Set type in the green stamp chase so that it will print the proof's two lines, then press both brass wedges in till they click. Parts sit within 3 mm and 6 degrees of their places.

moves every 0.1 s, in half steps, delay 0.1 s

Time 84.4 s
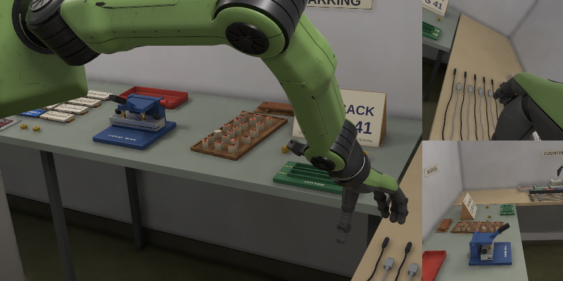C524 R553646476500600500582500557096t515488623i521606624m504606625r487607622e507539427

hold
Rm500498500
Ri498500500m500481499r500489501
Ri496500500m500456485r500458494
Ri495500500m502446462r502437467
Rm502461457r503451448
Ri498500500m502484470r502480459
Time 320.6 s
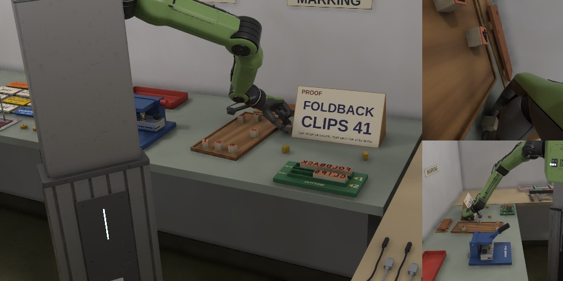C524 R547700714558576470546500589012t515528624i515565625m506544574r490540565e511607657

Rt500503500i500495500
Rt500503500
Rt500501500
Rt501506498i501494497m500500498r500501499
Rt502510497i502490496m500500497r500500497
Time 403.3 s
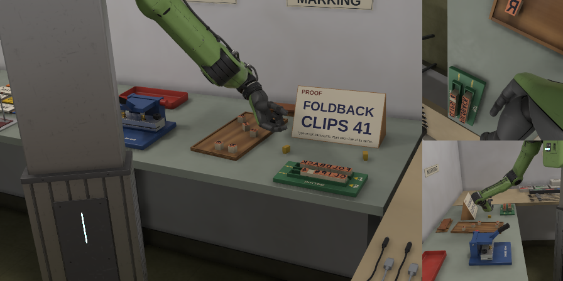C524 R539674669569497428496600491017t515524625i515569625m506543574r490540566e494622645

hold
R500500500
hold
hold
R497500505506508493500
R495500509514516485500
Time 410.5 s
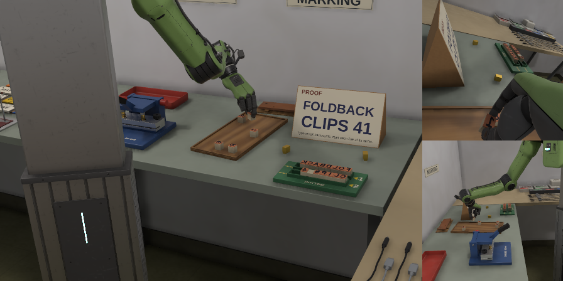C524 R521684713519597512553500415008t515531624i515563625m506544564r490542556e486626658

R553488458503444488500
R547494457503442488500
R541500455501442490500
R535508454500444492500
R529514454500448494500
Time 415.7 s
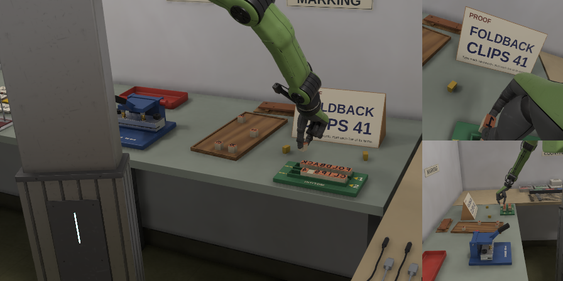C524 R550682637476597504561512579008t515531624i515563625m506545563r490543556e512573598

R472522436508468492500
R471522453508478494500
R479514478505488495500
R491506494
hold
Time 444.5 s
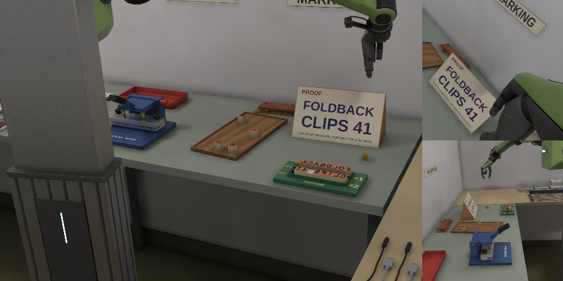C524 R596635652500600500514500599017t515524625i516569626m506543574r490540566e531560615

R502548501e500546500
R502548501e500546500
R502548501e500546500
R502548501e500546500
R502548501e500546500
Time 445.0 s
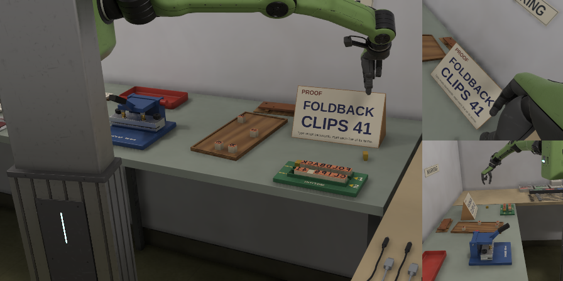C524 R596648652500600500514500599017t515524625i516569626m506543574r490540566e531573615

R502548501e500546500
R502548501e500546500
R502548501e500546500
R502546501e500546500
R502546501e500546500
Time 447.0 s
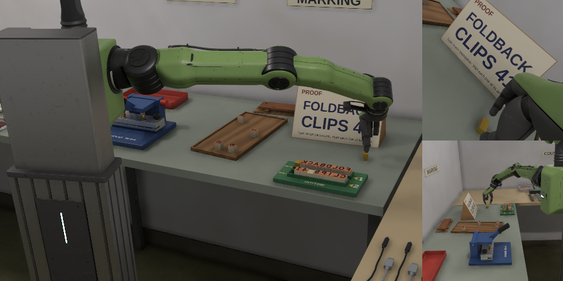C524 R596690652499600500514500599017t515524625i516569626m506543574r490540566e531617615

hold
R502510509499500496500
R504520518498502491500
R502526515499500489500
R500526508498500491500
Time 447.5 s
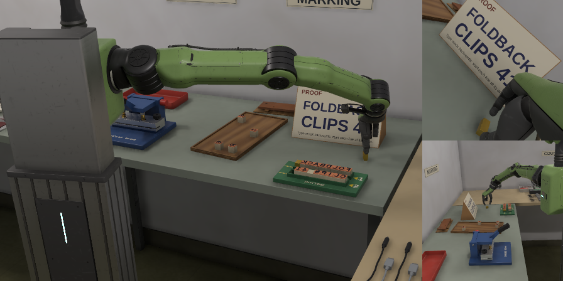C524 R597694655504600499514500599017t515524625i516569626m506543574r490540566e531617615

R499524502500500494500
R498522499500500494500
hold
R500504500
hold
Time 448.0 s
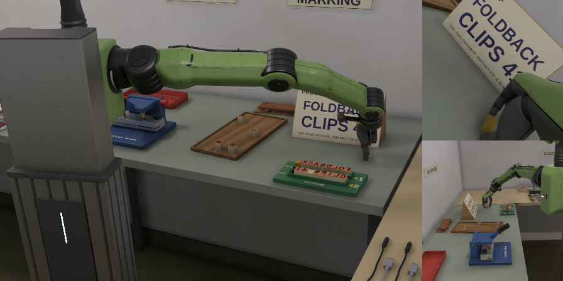C524 R597698655508600499514500599017t515524625i516569626m506543574r490540566e531618614

Rt500506500i500494500
hold
Rt500506500i500494500
hold
Rt500504498i500494498m500500499
Rt500508497i501490497m500500497r500501498
Rt501511496i502488496r500500497
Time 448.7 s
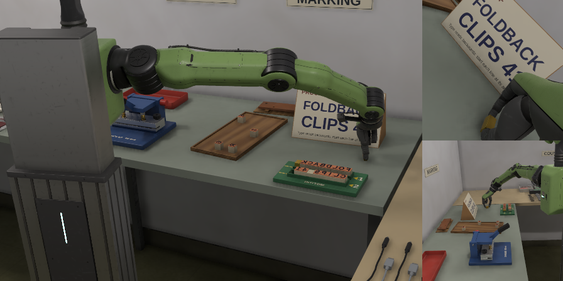C524 R597698655508600499514500599009t515530624i515563626m506543574r490540566e531618614

Rm500500497r500500497
Rt501511497m500500497r500500497
Rm500500497r500500497
Rm500500497r500500497
hold
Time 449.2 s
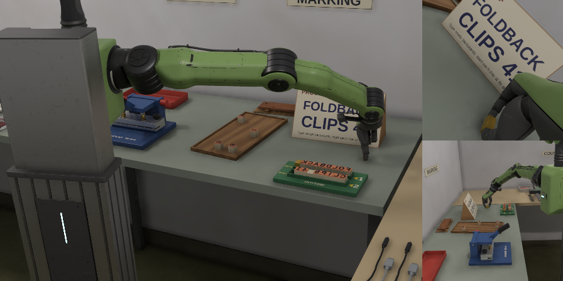C524 R597698655508600499514500599008t515530624i516562625m506544569r490540560e531618614

Rm500500497r500501497
R500490500499500502500
R502472501500500506500m500500497r500501498
R502464501502500509500
R499468498502500509500m500501498r500501499
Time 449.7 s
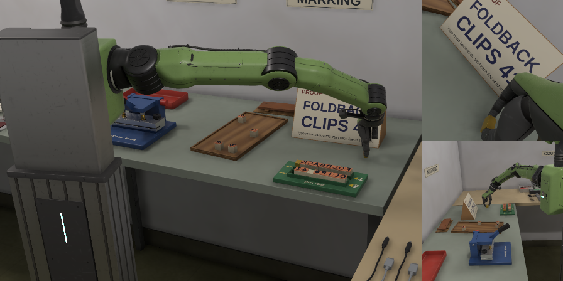C524 R597694655504600499514500599008t515530624i516562625m506544564r490542557e531617615

R497480495502500507500
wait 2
R498500499
hold
R498498499
R498492499e500492500
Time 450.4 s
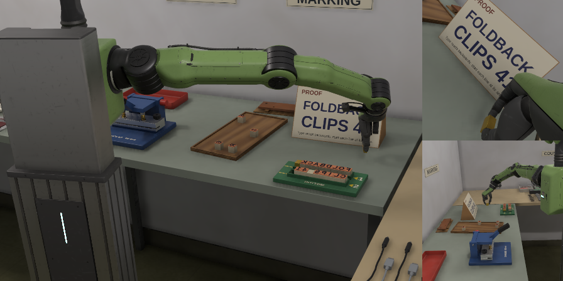C524 R597691654501600500514499599008t515530624i516562625m506545563r490542556e531617616

R500482500e500484500
R498474499e500474500
R498468499e500468500
R498460501e500460500
R498454499e499456502
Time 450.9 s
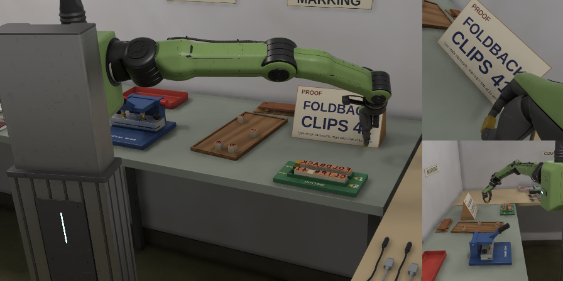C524 R597684654501600500514499599008t515530624i516562625m506545563r490542556e531610616

R500446500e501452502
R498440499e501450504
R498442501e501452504
R498446501e499452502
R498448499e499452502
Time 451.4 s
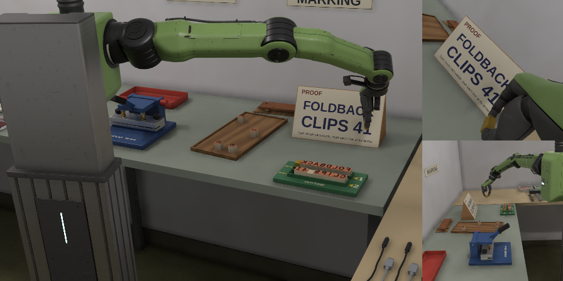C524 R597670654501600500514499599008t515530624i516562625m506545563r490542556e531597616

R498450499e499452502
R498452499e500454500
R496452501e500454500
R496452499e500454500
R498450499e499454502
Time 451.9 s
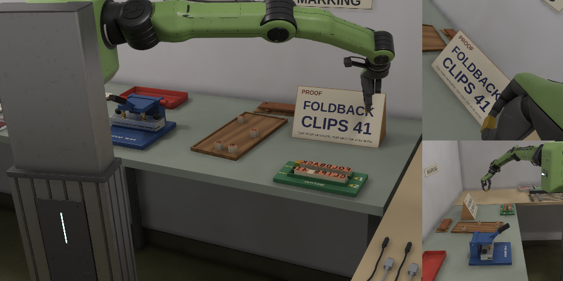C524 R597659654501600500514499599008t515530624i516562625m506545563r490542556e531587616

R498450499e499454502
R498450501e499452502
R496450501e499454502
R496450499e499454502
R498450499t502511497r500501500e500454500
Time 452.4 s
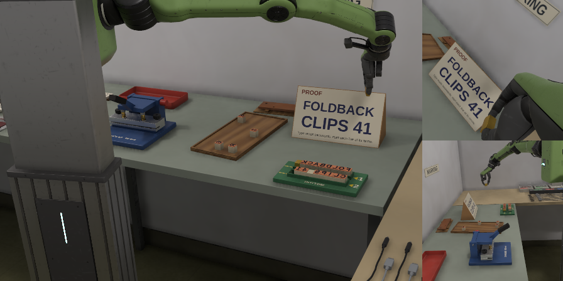C524 R597645654501600500514499599008t515530624i516562625m506545563r490542556e531572616

R498452499e500454500
R498452499e500454500
R496452499e500454500
R496452499e500454500
R498452501e500454500
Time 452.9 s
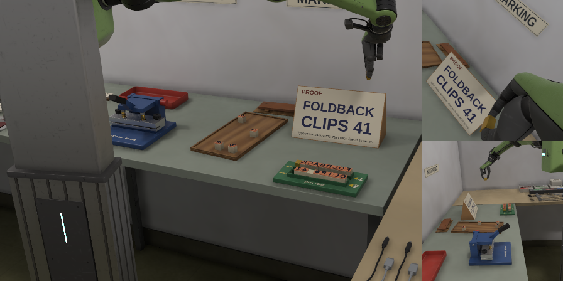C524 R597634654501600500514499599008t516530624i516562625m506545563r490543556e531562616

R498450501e499454502
R498450499e499452502
R498448499e499452502
R496452499e500454500
R496454499e500454500
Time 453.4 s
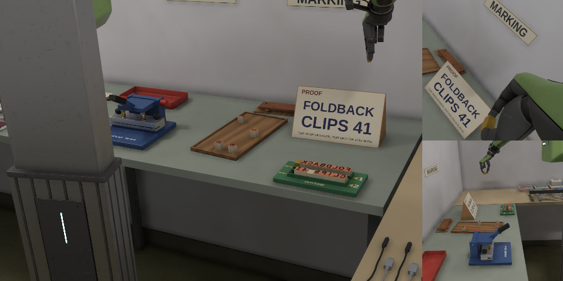C524 R597620654501600500514499599008t516530624i516562625m506545563r490543556e531547616

R496460499e501456498
R498468501e501462498
R498476501e500472500
R500484500
hold
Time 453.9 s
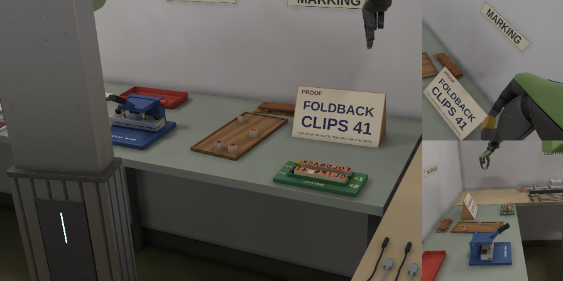C524 R597613654501600500514499599008t516530624i516562625m506545563r490543556e531538616

hold
hold
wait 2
B500500495
B500500490
B500500489
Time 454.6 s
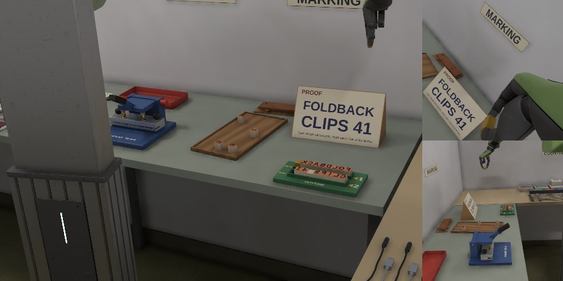C524 R597613653501600500515500599008t516530624i516562625m506545563r490543556e531538614

hold
hold
hold
hold
R489524495499500502500
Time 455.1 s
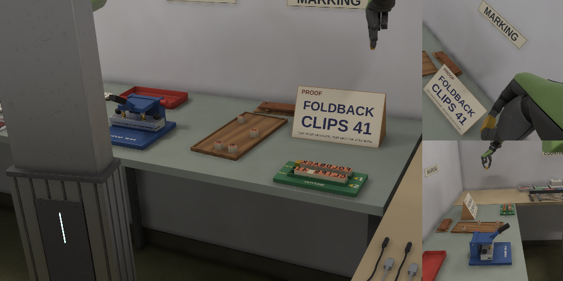C524 R598613650501600500516499599008t516530624i516562625m506545563r490543556e531538613

R476552487501502502500
R460582479503504505500
R447598475505506505500
R437610473503508503500
R430608475504510501500
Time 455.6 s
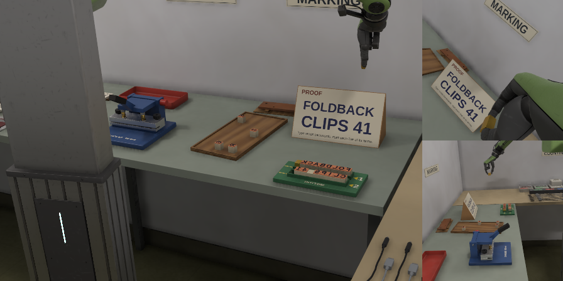C524 R588631646498600502520498598008t516530624i516562625m506545563r490543556e528546603

R424608473504510501500
R420604474502512499500
R420604472501514498500
R416600473501516496500
R412598474499518496500
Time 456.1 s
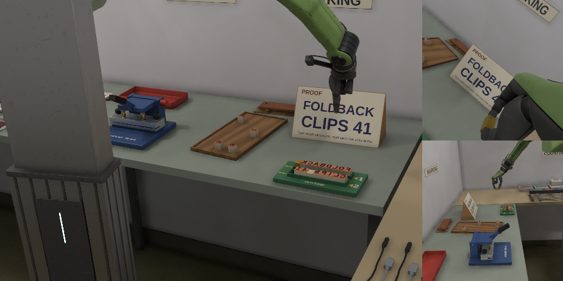C524 R569659639499600504530496595008t516530624i516562625m506545563r490543556e520560589

R407592475495520495500
R408588473493520494500
R412582474491518494500
R427566480491516495500
R444546485490512497500
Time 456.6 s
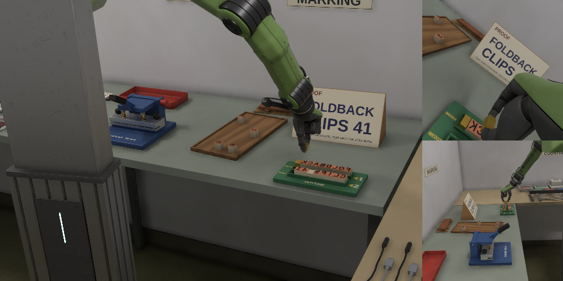C524 R546682632505600499546498589008t516530624i516562625m506545563r490543556e505577577

R469524492
hold
hold
R501498498
hold
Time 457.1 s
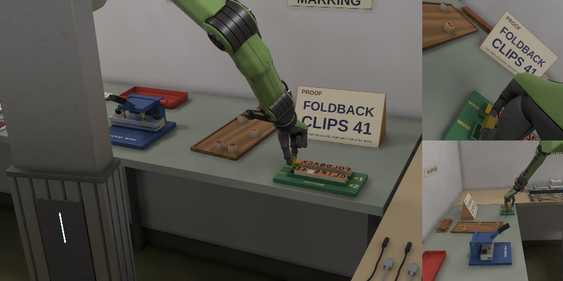C524 R541687630506600496549501587008t516530624i516562625m506545563r490543556e502580575

hold
hold
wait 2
R499508498501500498500
R499514496499498496500
R499518496499498496500
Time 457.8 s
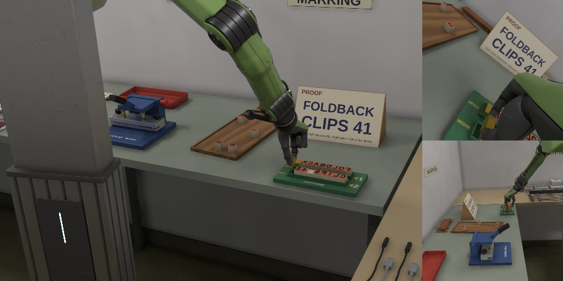C524 R541688629506600496549501587008t516530624i516562625m506545563r490543556e500581575

R499518498501498496500
R498518499
R499514502502500499500
R500510500501502498500
R500508500
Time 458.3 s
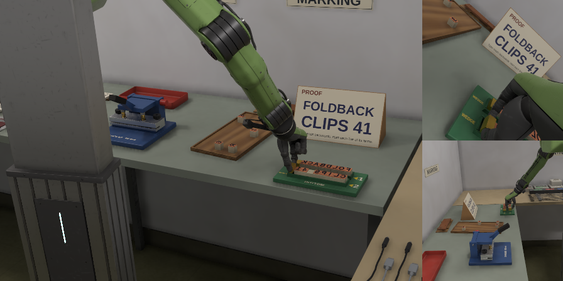C524 R541692629509600497548498588008t516530624i516562625m506545563r490543556e497586576

R498510499
R498510499
R501510498500500500500t501509498i501488496
hold
hold
